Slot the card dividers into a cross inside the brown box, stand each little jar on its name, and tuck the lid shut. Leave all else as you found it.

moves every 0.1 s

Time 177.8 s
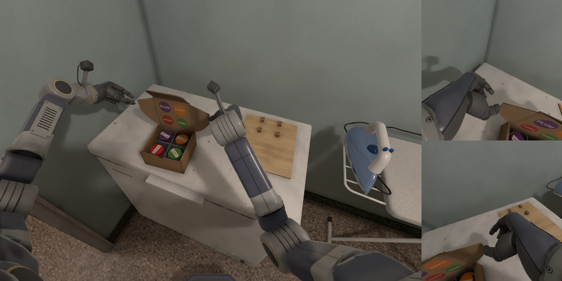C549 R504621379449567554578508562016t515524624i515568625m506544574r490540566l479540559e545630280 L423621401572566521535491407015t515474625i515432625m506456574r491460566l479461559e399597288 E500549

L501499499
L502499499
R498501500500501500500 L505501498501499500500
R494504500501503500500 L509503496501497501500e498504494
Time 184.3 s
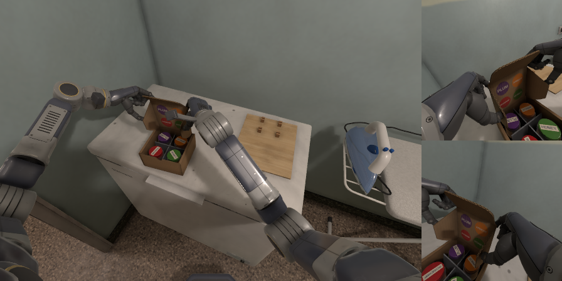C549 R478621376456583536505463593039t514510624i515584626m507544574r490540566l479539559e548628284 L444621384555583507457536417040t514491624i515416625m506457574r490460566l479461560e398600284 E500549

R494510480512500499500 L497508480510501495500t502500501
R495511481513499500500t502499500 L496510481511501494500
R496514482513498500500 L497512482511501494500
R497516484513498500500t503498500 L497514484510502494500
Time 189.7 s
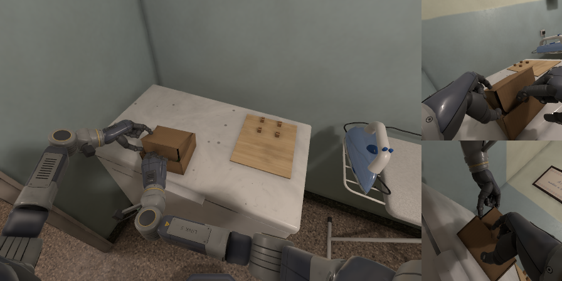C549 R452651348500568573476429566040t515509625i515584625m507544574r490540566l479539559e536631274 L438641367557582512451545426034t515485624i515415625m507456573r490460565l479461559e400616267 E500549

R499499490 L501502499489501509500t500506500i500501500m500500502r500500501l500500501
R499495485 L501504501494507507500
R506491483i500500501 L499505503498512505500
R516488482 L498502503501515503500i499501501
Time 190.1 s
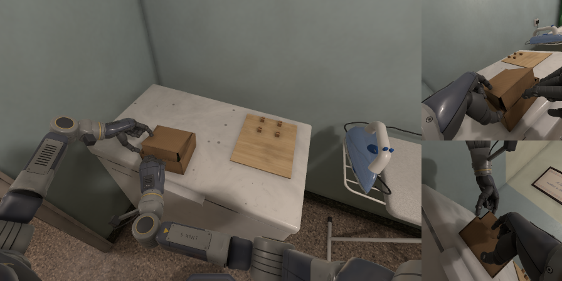C549 R453649343500569573476430567040t515509625i515585625m507544574r490540566l479539559e537633271 L438642367549587499440533427039t515490624i516416625m507457574r490460566l479461560e398609274 E500549

R523486483 L498502503503516502500
R527485483 L498502502504515501500i499500500
R528484483 L499506500503510500500
R527485484 L499511498502505499500
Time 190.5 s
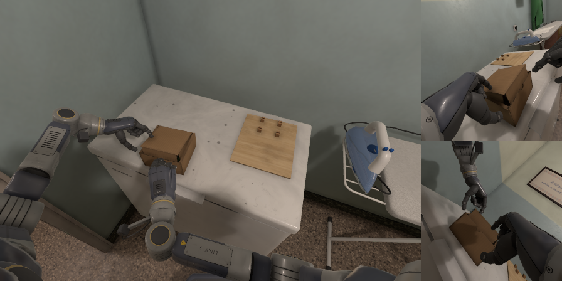C549 R463643335499569572476430567040t515509625i515584626m507544574r490540566l479539559e547637263 L436644368547588493426535443040t515491624i515416625m507456575r490460566l479461560e400605283 E500549

R522488487 L500513497
R516491490 L500511497501500499500i499500500
R509495495 L500508498e501500501
R504498498 L501505499
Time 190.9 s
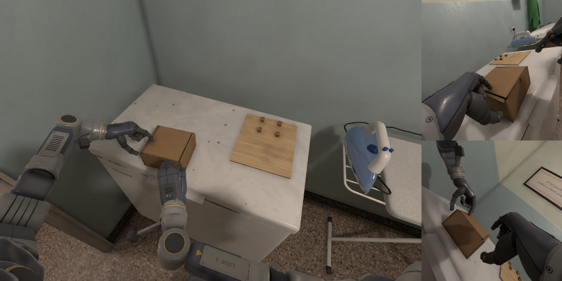C549 R470639332500569573476430567040t515509625i515584626m507544574r490540566l479539559e552639256 L436649367549587494426538445040t515491624i514415625m506456575r490460566l479461560e401606284 E500549

L501502499i500501500
hold
L501500499
hold
hold
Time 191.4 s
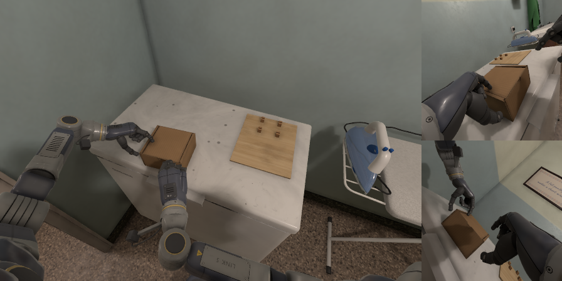C549 R471639332500569573476429567040t515509625i515584626m507544574r490540566l479539559e553639256 L436650367549587494426538445040t515491624i515415625m507456575r490460566l479461560e401606284 E500549

L501494499
L501487498
L499476496
L496468494
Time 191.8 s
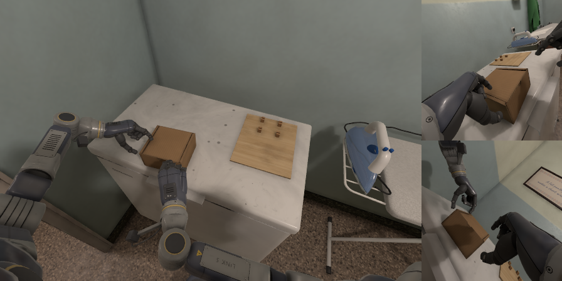C549 R471639331500569573476430567040t515509625i515584626m507544574r490540566l479539559e553639255 L436644366548587494426537445040t515491624i514416625m506456575r490460566l479461560e400605282 E500549

L492463489
L489463486e484490488
L490470487e487490491
L494480491e493494495
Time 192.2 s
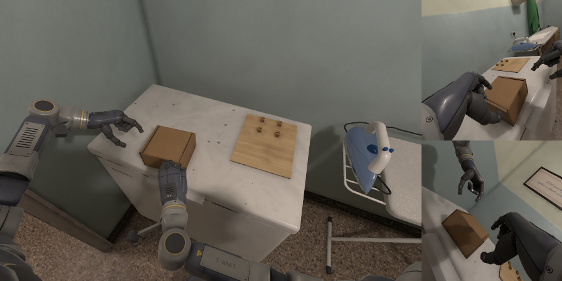C549 R471639332500569573476429567040t515509625i515584626m507544574r490540566l479539559e553639256 L431630362548587494426537445040t515491624i514416625m506456575r490460566l479461560e394602277 E500549

L498490495e497497498
hold
hold
hold
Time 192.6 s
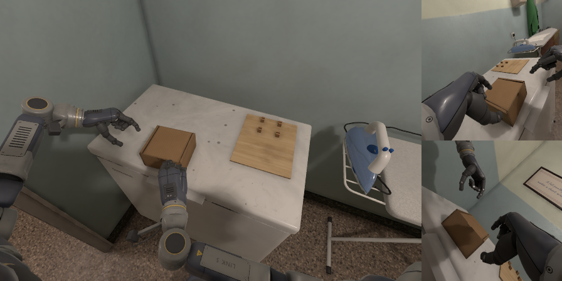C549 R471639332500569573476430567040t515509625i515584626m507544574r490540566l479539559e553639255 L430627361548587494426537445040t515491624i514416625m506456575r490460566l479461560e393601276 E500549

hold
hold
hold
hold
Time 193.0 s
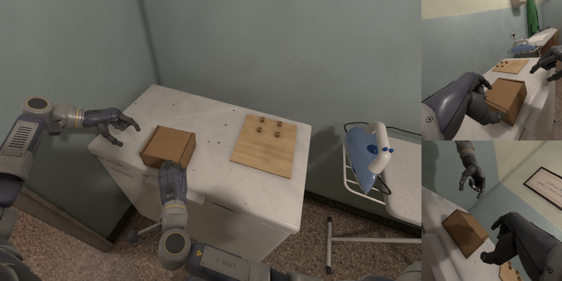C549 R471639331500569573476429567040t515509625i515584626m507544574r490540566l479539559e553639256 L430627361548587494426537445040t515491624i514416625m506456575r490460566l479461560e393601276 E500549

hold
hold
hold
hold
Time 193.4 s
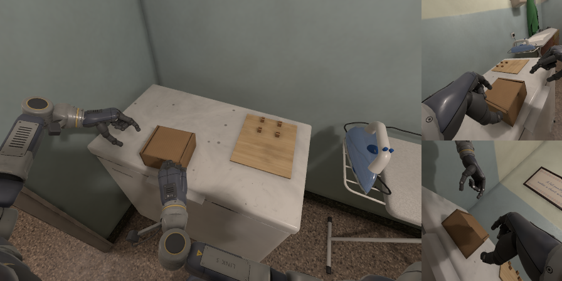C549 R471639331500569573476429567040t515509625i515584626m507544574r490540566l479539559e553639256 L430627361548587494426537445040t515491624i514416625m507456575r490460566l479461560e393601276 E500549

done
